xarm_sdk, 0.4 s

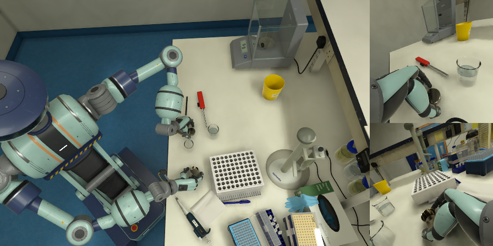R 457 340 913, -34 72 -60, 90 43 0, 34, tips 15 14 124, 15 80 126, 6 44 74, -10 40 66. L 295 479 915, 29 16 -94, 49 -87 -1, 33, tips 15 -14 124, 15 -81 125, 6 -44 74, -10 -40 66. Camera 760 98 2094, -39 29 -88, 70 71 -7
right.set_servo_cartesian([457.0, 339.5, 913.2, -179.8, -52.9, 115.0])
right.set_gripper_position(297)
right.move_thumb(15.1, 13.6, 124.5)
right.move_index(15.1, 80.5, 125.5)
right.move_middle(6.3, 43.6, 74.2)
right.move_ring(-10.0, 40.4, 66.0)
left.set_servo_cartesian([295.4, 479.4, 915.1, -179.7, -19.3, 28.9])
left.set_gripper_position(296)
left.move_thumb(15.1, -13.6, 124.3)
left.move_index(15.1, -80.7, 125.2)
left.move_middle(6.0, -43.5, 73.9)
left.move_ring(-10.3, -40.1, 65.8)

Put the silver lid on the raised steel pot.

right.set_servo_cartesian([458.3, 338.9, 914.5, -179.8, -52.9, 115.1])
right.set_gripper_position(258)
right.move_thumb(15.1, 18.1, 124.5)
right.move_index(15.1, 77.0, 125.5)
right.move_middle(6.3, 43.6, 73.6)
right.move_ring(-9.7, 40.4, 66.6)
left.set_servo_cartesian([294.5, 479.6, 916.4, -179.6, -19.4, 28.9])
left.set_gripper_position(266)
left.move_thumb(15.1, -17.1, 124.3)
left.move_index(15.1, -77.2, 125.2)
left.move_middle(6.0, -43.7, 73.6)
left.move_ring(-10.3, -40.3, 65.1)
